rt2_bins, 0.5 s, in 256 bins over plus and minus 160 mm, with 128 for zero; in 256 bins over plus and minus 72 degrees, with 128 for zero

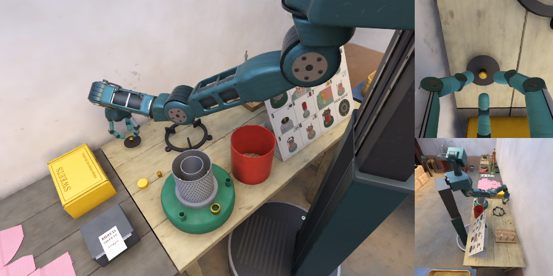R 671 -4 64, -1 0 -100, -48 88 1, 36, tips 0 -27 153, 23 13 152, -23 13 152. Base. Camera 85 491 707, 31 -62 -72, -93 -36 -9

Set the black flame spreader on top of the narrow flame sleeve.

0 129 128 115 127 127 128 193 128 128 128 128 128 128 128 128 128 128 128 128
